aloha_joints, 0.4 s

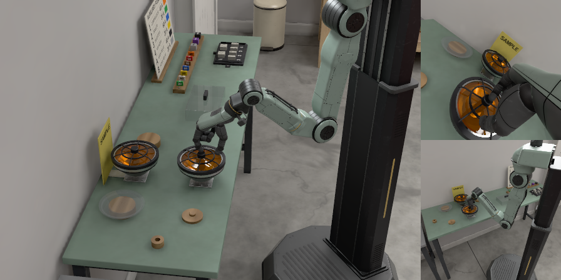R joints 3 2 130 -21 -96 25, 529 -82 137, 6 -2 -100, 80 -60 6, 22, tips 19 27 148, 20 83 149, 8 53 89, -13 49 79. Torso joints 667. Base. Camera 1364 1588 1404, -38 -75 -55, -89 45 -1
[0.057, 0.035, 2.272, -0.359, -1.682, 0.437, 0.19, 0.019, 0.027, 0.148, 0.020, 0.083, 0.149, 0.008, 0.053, 0.089, -0.013, 0.049, 0.079, 0.667, 0.000, 0.000, 0.000]

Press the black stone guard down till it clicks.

[0.065, 0.089, 2.291, -0.344, -1.801, 0.396, 0.21, 0.020, 0.027, 0.148, 0.019, 0.088, 0.151, 0.007, 0.053, 0.090, -0.013, 0.049, 0.079, 0.666, 0.000, 0.000, 0.000]
